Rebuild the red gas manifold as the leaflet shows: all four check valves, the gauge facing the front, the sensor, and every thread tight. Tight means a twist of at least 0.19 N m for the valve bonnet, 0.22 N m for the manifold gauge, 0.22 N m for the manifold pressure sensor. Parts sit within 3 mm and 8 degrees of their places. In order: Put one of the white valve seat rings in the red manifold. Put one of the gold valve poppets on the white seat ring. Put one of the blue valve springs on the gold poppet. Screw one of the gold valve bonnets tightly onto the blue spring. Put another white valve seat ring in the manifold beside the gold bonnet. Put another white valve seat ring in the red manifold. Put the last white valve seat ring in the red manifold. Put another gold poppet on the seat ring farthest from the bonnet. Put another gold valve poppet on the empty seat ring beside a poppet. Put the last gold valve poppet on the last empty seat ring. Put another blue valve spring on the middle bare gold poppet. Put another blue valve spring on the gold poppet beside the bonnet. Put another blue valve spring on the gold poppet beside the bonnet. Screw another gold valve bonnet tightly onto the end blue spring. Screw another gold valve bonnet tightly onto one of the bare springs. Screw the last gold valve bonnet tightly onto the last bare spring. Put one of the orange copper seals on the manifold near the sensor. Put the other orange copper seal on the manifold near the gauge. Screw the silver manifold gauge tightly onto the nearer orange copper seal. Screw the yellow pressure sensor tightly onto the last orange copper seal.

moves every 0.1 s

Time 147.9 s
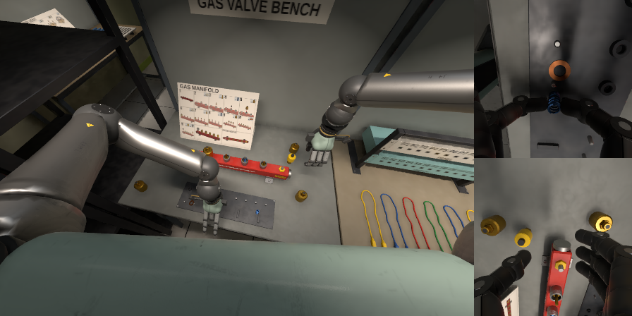C557 R581643349499600500496500400055t500463644i523535646m500536647r477536647e620533299 L478683304500600500521500598011t500516628i523404635m500488630r477402633e419573323 E502557

L499490500i500502501r500506505
L500481502i500502501r500507505
L501472506i500505503r500505503
L502463519i500506504r500501501
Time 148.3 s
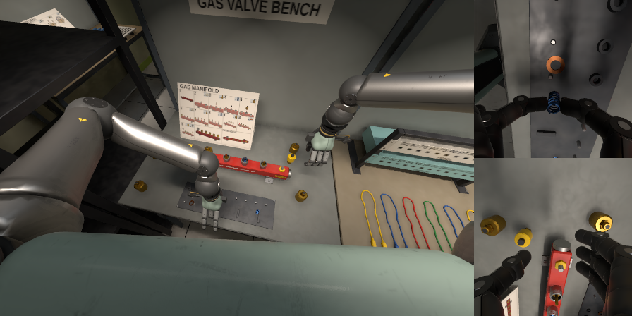C557 R581643349499600500496500400055t500463644i523535646m500536647r477536647e620533299 L478676305500600500521500598011t500516628i523407637m500488630r477409638e417568324 E502557

L504459533i500506504r500503502
L507462544e501467504
L508470550r500501500e505471504
L509475557m500504498r500500499
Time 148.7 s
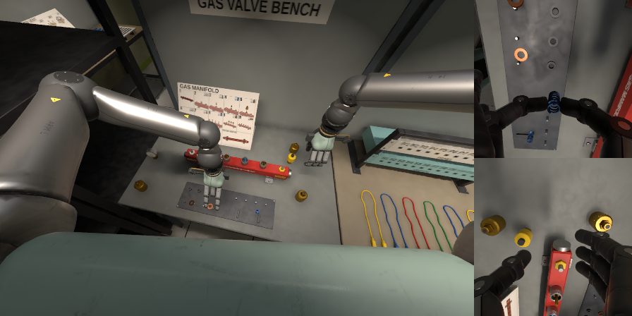C557 R581643349499600500496500400055t500463644i523535646m500536647r477536647e621533299 L481660324500600500520500598011t500516628i523413640m500488630r477412640e417554325 E502557

L509481558r500501500
L509486559
L509490556501500500500
L508493549
